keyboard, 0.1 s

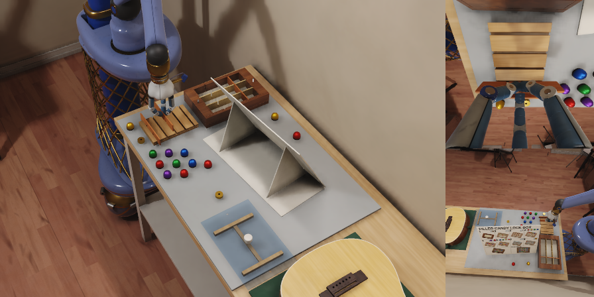R -210 1352 1424, 0 100 0, 2 0 -100, 0, tips 0 -6 145, 5 2 145, -9 5 146. Base. Camera 1441, 0 73 68, 100 0 0

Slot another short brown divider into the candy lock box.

> d18 r5 w11 z30
